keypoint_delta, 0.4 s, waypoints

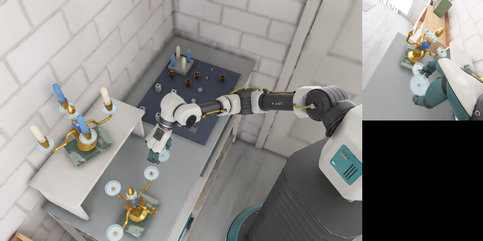R -82 1067 596, 3 100 6, -62 6 -78, 51, tips 15 14 124, 23 81 125, 6 80 125, -10 42 56, -22 42 51. Base. Camera 1272, -1 82 58, 100 1 0

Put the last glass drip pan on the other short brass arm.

R501500501489501487508499510t501512499i499494500m500495499r500500500l500500500 B513536557
